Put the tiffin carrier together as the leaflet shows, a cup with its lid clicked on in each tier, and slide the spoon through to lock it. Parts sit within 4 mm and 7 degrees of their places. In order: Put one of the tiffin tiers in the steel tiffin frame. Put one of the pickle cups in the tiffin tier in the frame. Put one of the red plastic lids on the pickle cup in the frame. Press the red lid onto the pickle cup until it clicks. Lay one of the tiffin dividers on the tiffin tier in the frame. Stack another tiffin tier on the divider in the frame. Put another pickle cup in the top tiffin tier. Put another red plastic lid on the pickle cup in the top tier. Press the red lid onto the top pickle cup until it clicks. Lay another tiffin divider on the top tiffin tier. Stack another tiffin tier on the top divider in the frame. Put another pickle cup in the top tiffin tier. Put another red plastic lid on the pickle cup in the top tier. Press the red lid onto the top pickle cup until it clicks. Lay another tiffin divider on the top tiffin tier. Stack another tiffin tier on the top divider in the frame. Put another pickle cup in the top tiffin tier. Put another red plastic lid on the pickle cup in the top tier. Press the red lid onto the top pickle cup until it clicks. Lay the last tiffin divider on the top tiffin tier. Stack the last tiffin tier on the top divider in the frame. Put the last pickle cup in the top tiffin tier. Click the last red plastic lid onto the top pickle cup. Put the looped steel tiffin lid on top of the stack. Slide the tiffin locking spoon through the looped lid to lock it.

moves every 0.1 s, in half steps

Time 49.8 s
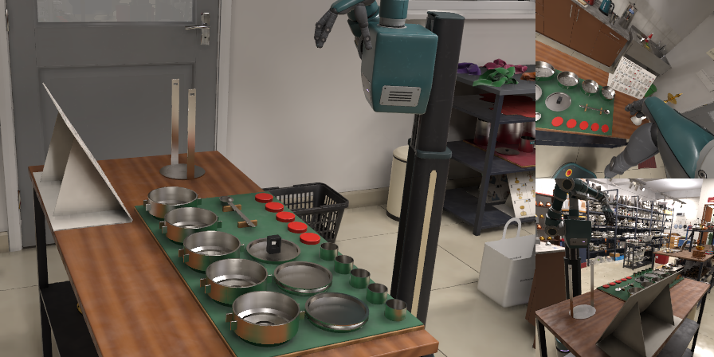C520 R546568681501600500400501496096t515488623i521606624m504606625r487607622l472604602e542508759

R503500501
R503506501
R503520501e500518500
R502532499e500536500
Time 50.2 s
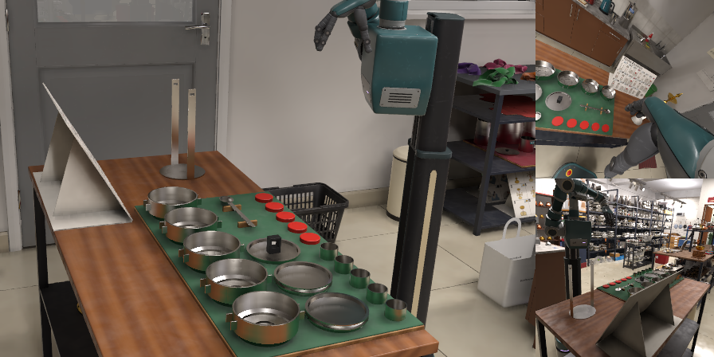C520 R546571681501600500400501496096t515488623i521606624m504606625r487607622l472604602e542510759

R503536501e503542501
R503526501e501530502
R503512501
hold
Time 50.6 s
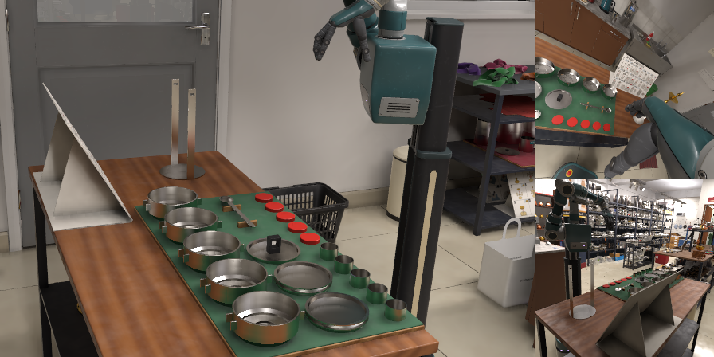C520 R546576681501600500400501496096t515488623i521606624m504606625r487607622l472604602e542516759

hold
hold
hold
B500503502
B500509507
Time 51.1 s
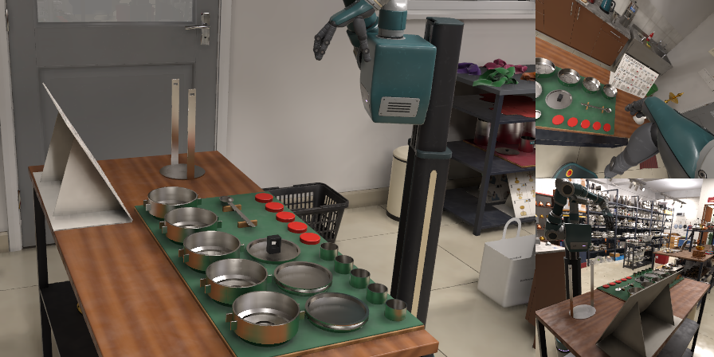C520 R546576680501600500400501496096t515488623i521606624m504606625r487607622l472604602e542516759

B499519513
R503502494 B499529520
B499538526
B498545532
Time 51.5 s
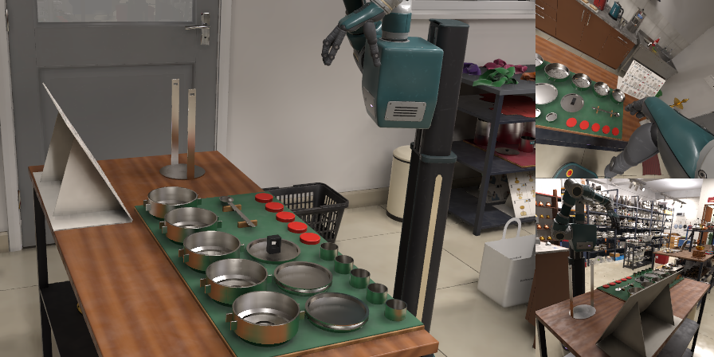C520 R551576664501600500401501490096t515488623i521606624m504606625r487607622l472604602e542516744

B497551536
B497556539
B497560541
B497561542
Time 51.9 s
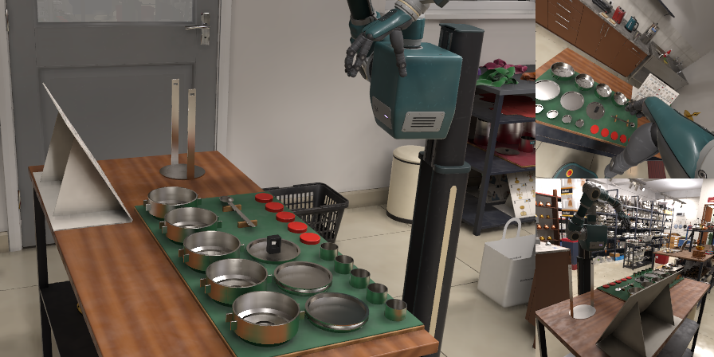C520 R562576635501600500402501478096t515488623i521606624m504606625r487607622l472604602e544516716

B497561543
B497560542
B497557540
B497552536
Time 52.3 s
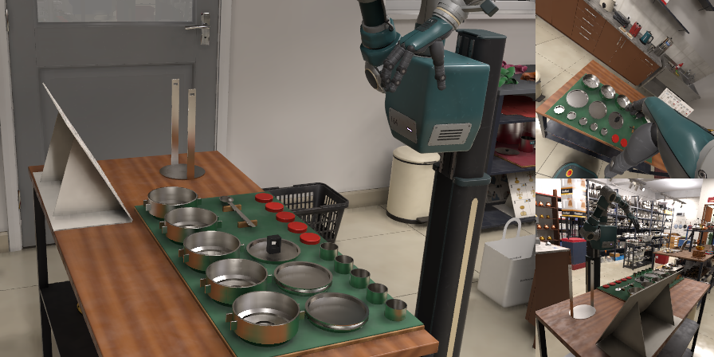C520 R578576606501600501406501466096t515488623i521606624m504606625r487607622l472604602e550516684

B498546532
B498539528
B499531523
B499523516
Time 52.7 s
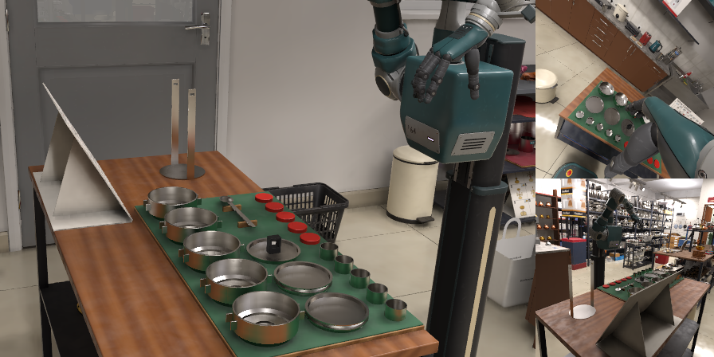C520 R590576590501600501409501459096t515488623i521606624m504606625r487607622l472604602e557516663

B500513509
hold
hold
hold
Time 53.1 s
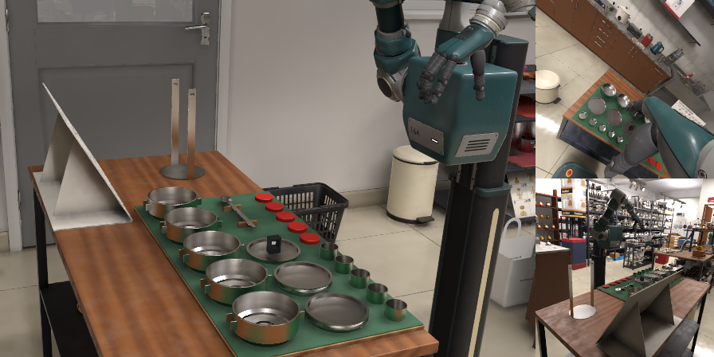C520 R591576589501600501409501458096t515488623i521606624m504606625r487607622l472604602e558516660

hold
hold
hold
hold
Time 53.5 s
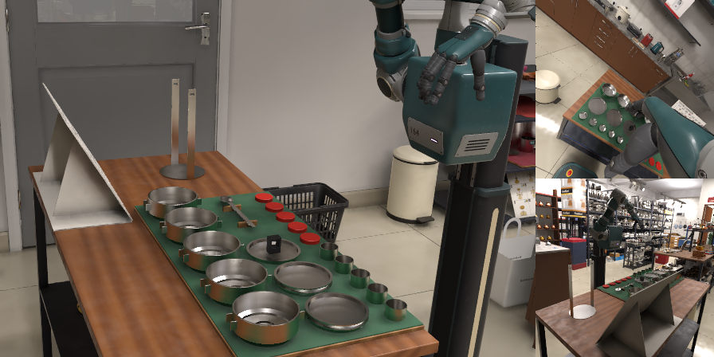C520 R592576588501600501409501458096t515488623i521606624m504606625r487607622l472604602e558516659

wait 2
Rt500498499i500503498m500501499
Rt500491496i500511495m500507497r500504498l500501499
Rt500484491i500516491m500515491r500511493l499507495
Rt500480486i500521485m500516488r500515490l499511492
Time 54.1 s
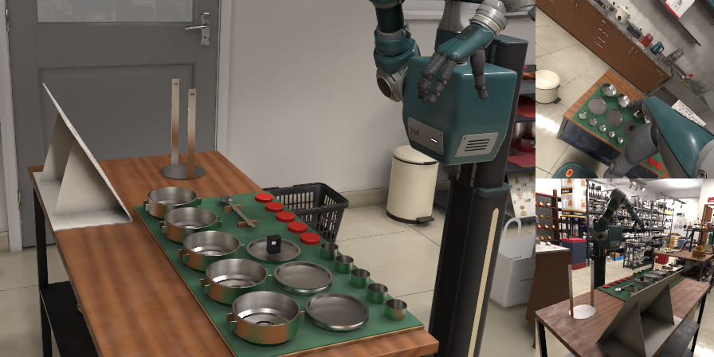C520 R592576588501600501409501458096t515479619i521613621m504614621r487611619l472605602e558516659

Rt500485488m500515488r500515489l498518484
Rt499492492i500510490m500511491
Rt498497497i500504495r500509493
Rt500499498m500502498
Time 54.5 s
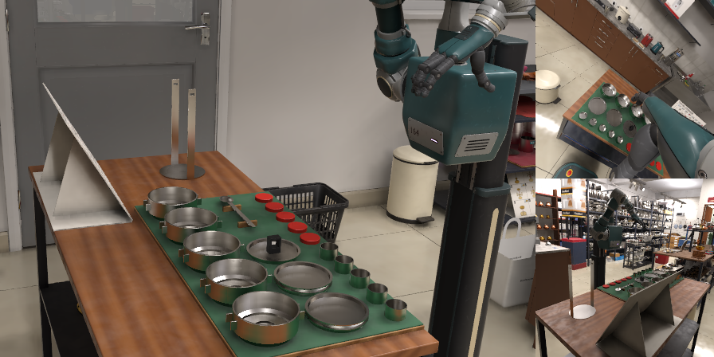C520 R592576588501600501409501458096t514464607i521630608m504630608r487627607l471620589e558516659

Rt501501501i500496503m500498502r500498502l500499501
R491510493500496500500t501504504i500495504m500495504r500495505e499498505
R478524485500490500500i500495504m500495504r500494505e499496510
R457540474498484501500t500505504i500496503m500495504e490498511
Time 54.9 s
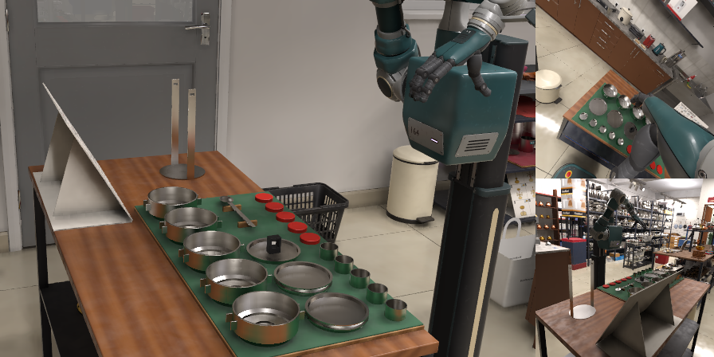C520 R589578586501600501411501455096t515467610i521625611m504626612r487625610l471617592e558515660

R440554465498478501500t500504503i500499501m500499501l500502498e469512502
R430562460498476501500t500505503i500498501m500499500
R428566456498474501500t500499499i500501500m500499501
R429566454498474501500t500501501i500499501m500499501
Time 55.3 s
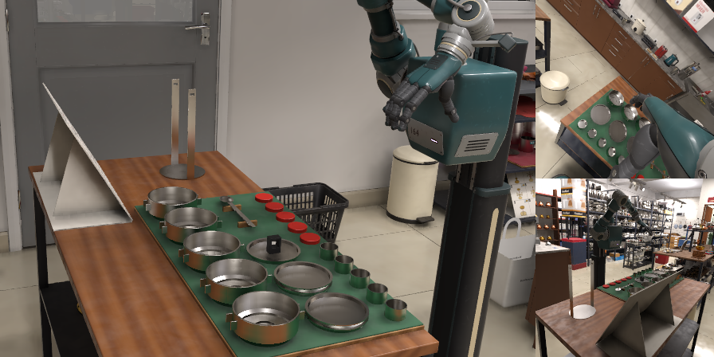C520 R575591578500600500419500441096t515471613i521623612m504624613r487624611l471619591e549520659

R430566455498474501500t500511506i500494503m500497502e410570474
R431564457497474502500t500498499i500499501m500500501e391600471
R428566456497474502500t500499499i500500501m500499500e391618476
R430568455497474502500t500506503i500496502m500497501e405626484
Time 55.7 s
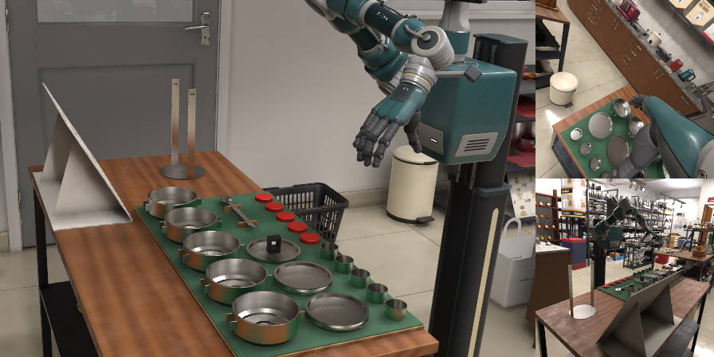C520 R560604568500600499432499426096t515472614i521621614m504623615r487623611l471619590e529539653

R431566457497474502500t500498499i500500499m501500500e422620493
R431566457498476501500t500501501i500499501m500499501e436614498
R430564455498476501500t500494497i500504498m500502499e447614501
R430566455497474502500t500497498e462602502
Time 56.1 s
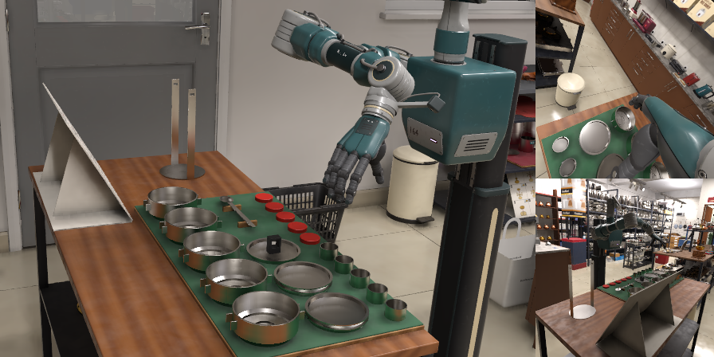C520 R545618558500600498447498415096t515474615i521620615m504621615r487623611l471619590e515563652

R428566456497474502500
R428566456498474501500
R430566455498474501500
R430566455497474502500e495578491
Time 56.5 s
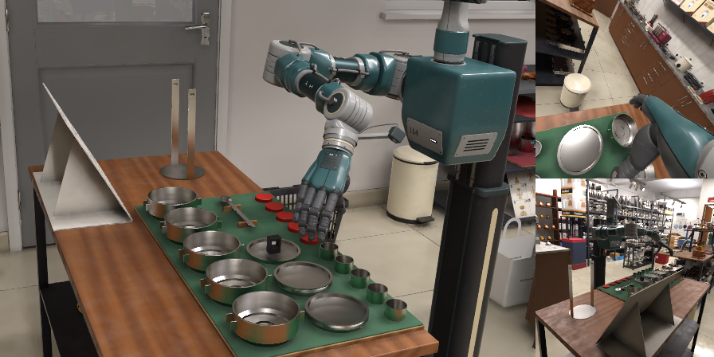C520 R529632549500600497465497406096t515471613i521622613m504623614r487623611l471619590e511579652

R428566456497474502500e500582488
R428566456498476501500e510576482
R431566457498476501500
R444568463498480501500
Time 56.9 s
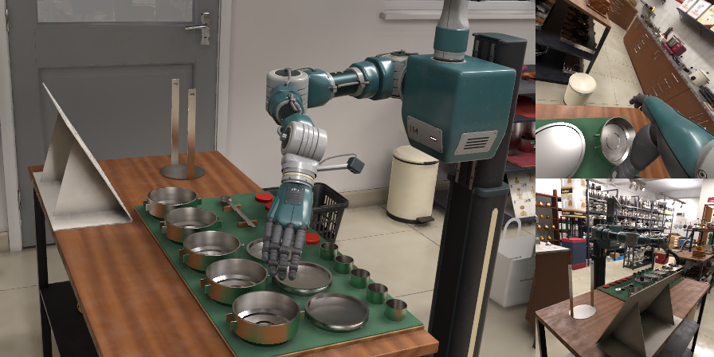C520 R514647539500600496483496402096t515471613i521622613m504623614r487623611l471619590e513594648

R458568471497484502500
R476560482497490502500
R488552491498496501500
R496536498
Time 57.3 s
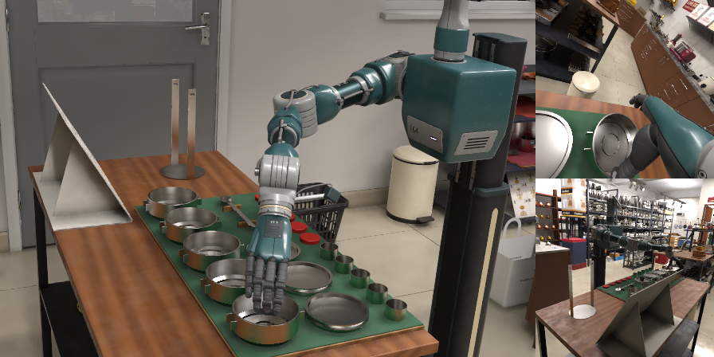C520 R507660535500600495491495401096t515471613i521622613m504623614r487623611l471619590e518604643

R500520500
R501506502
hold
hold
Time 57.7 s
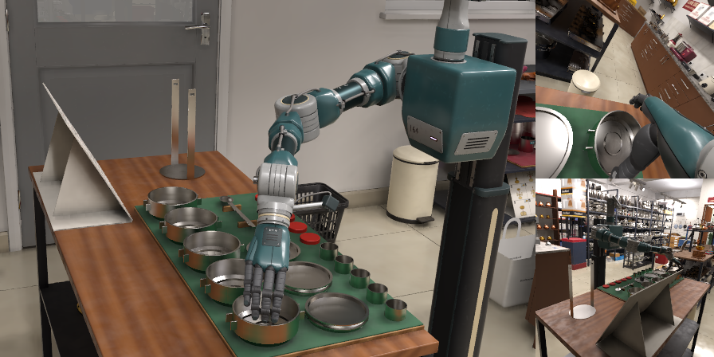C520 R507663535499600495491495401096t515471613i521622613m504623614r487623611l471619590e518605643

R503498501500498500500
hold
R503500501500500500500
hold
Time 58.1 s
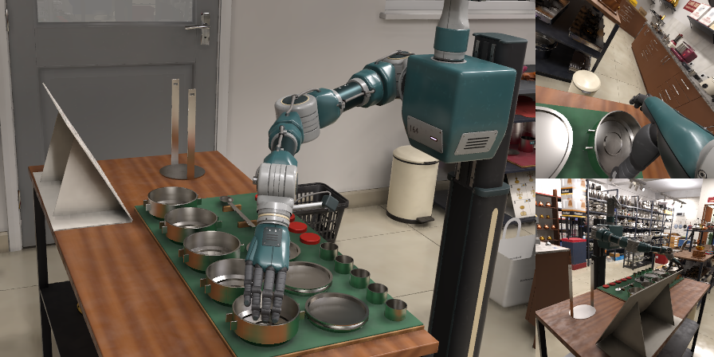C520 R507663535500600495491495400096t515471613i521622613m504623614r487623611l471619590e519606642

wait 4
R504496502
hold
R502498503
hold
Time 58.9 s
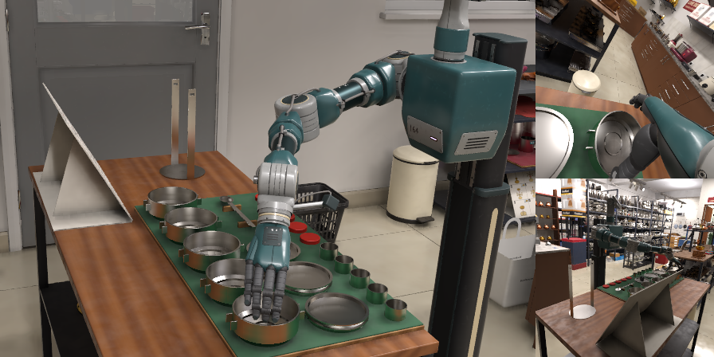C520 R507662535500600495491495401096t515471613i521622613m504623614r487623611l471619590e518605643

hold
R496510505
R491522508
R491528508
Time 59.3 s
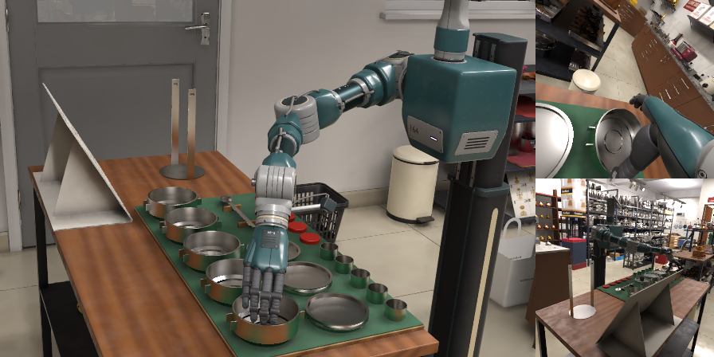C520 R506665536500600495491495400096t515471613i521622613m504623614r487623611l471619590e518607643

R498526504
R503516501
hold
hold
